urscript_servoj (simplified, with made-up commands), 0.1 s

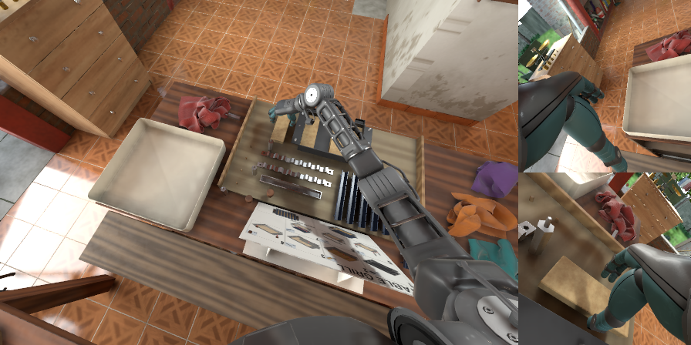R joints 43 23 -27 59 59 -64 -56, 681 -244 890, 11 -8 -99, 54 84 0, 67, tips 15 6 125, 23 87 125, 7 88 125, -10 40 66. L joints 1 66 37 120 72 -98 15, 422 476 1227, 0 0 -100, -100 0 0, 96, tips 15 12 123, 21 -106 124, 4 -106 125, -13 -107 122. Torso joints 503. Base. Head -15 68. Camera 215 -15 1562, 36 -10 -93, -26 -97 0
right: servoj([0.7430, 0.4087, -0.4785, 1.0336, 1.0371, -1.1206, -0.9744])
right: rq_move(77)
right: set_thumb([0.015, 0.006, 0.125])
right: set_index([0.023, 0.087, 0.125])
right: set_middle([0.007, 0.088, 0.125])
right: set_ring([-0.010, 0.040, 0.066])
left: servoj([0.0217, 1.1476, 0.6397, 2.1023, 1.2623, -1.7168, 0.2559])
left: rq_move(0)
left: set_thumb([0.015, 0.012, 0.123])
left: set_index([0.021, -0.106, 0.124])
left: set_middle([0.004, -0.106, 0.125])
left: set_ring([-0.013, -0.107, 0.122])
set_torso([0.503])
set_base([0.000, 0.000, 0.0000])
set_head([-0.2609, 1.1866])

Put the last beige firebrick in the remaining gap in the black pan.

right: servoj([0.7344, 0.3960, -0.4791, 0.9985, 1.0397, -1.0923, -1.0043])
right: rq_move(76)
right: set_ring([-0.010, 0.040, 0.065])
